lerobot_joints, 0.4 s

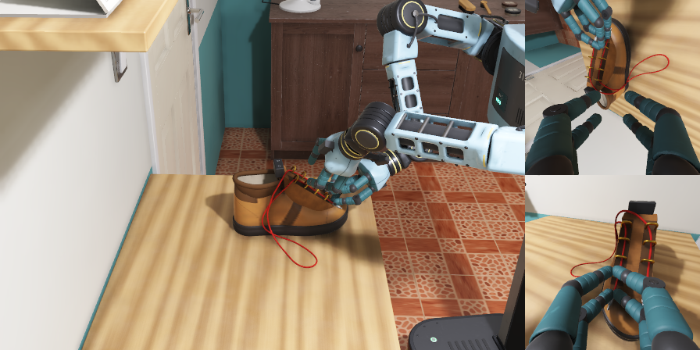R joints 113 -6 -146 115 -164 72 59, 511 10 94, 90 22 -38, 24 -97 0, 0, tips 18 -6 131, 19 7 131, -19 7 131, -19 -5 131. L joints 109 51 -110 94 -58 47 119, 574 127 225, 30 -59 -75, 15 80 -57, 30, tips 19 23 131, 19 -23 131, -19 -23 131, -19 23 131. Torso joints 673. Base. Camera 798 1208 875, -8 -85 -51, -100 10 0
{"right_j1.pos": 112.7, "right_j2.pos": -6.3, "right_j3.pos": -145.7, "right_j4.pos": 114.8, "right_j5.pos": -163.6, "right_j6.pos": 72.4, "right_j7.pos": 59.4, "right_grip.pos": 0, "right_thumb_x.pos": 18.3, "right_thumb_y.pos": -5.9, "right_thumb_z.pos": 130.8, "right_index_x.pos": 18.6, "right_index_y.pos": 6.6, "right_index_z.pos": 131.0, "right_middle_x.pos": -18.6, "right_middle_y.pos": 7.4, "right_middle_z.pos": 130.7, "right_ring_x.pos": -18.6, "right_ring_y.pos": -5.4, "right_ring_z.pos": 130.8, "left_j1.pos": 109.2, "left_j2.pos": 50.9, "left_j3.pos": -109.9, "left_j4.pos": 94.2, "left_j5.pos": -58.3, "left_j6.pos": 46.9, "left_j7.pos": 118.7, "left_grip.pos": 27, "left_thumb_x.pos": 18.6, "left_thumb_y.pos": 23.5, "left_thumb_z.pos": 130.8, "left_index_x.pos": 18.6, "left_index_y.pos": -23.2, "left_index_z.pos": 131.0, "left_middle_x.pos": -18.6, "left_middle_y.pos": -23.3, "left_middle_z.pos": 131.0, "left_ring_x.pos": -18.6, "left_ring_y.pos": 23.1, "left_ring_z.pos": 130.8, "t1.pos": 672.7, "forward.pos": 0.0, "left.pos": 0.0, "turn_left.pos": 0.0}

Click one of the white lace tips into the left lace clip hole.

{"right_j1.pos": 113.0, "right_j2.pos": -6.0, "right_j3.pos": -145.8, "right_j4.pos": 114.4, "right_j5.pos": -163.7, "right_j6.pos": 71.6, "right_j7.pos": 59.2, "right_grip.pos": 0, "right_thumb_x.pos": 18.3, "right_thumb_y.pos": -3.3, "right_thumb_z.pos": 129.6, "right_index_x.pos": 18.6, "right_index_y.pos": 1.3, "right_index_z.pos": 128.6, "right_middle_x.pos": -18.6, "right_middle_y.pos": 2.9, "right_middle_z.pos": 129.2, "right_ring_x.pos": -18.6, "right_ring_y.pos": -1.2, "right_ring_z.pos": 128.9, "left_j1.pos": 109.1, "left_j2.pos": 50.8, "left_j3.pos": -109.8, "left_j4.pos": 94.1, "left_j5.pos": -58.3, "left_j6.pos": 46.9, "left_j7.pos": 118.6, "left_grip.pos": 27, "left_thumb_x.pos": 18.6, "left_thumb_y.pos": 23.5, "left_thumb_z.pos": 130.8, "left_index_x.pos": 18.6, "left_index_y.pos": -23.3, "left_index_z.pos": 130.9, "left_middle_x.pos": -18.6, "left_middle_y.pos": -23.4, "left_middle_z.pos": 131.0, "left_ring_x.pos": -18.6, "left_ring_y.pos": 23.2, "left_ring_z.pos": 130.7, "t1.pos": 672.7, "forward.pos": 0.0, "left.pos": 0.0, "turn_left.pos": 0.0}
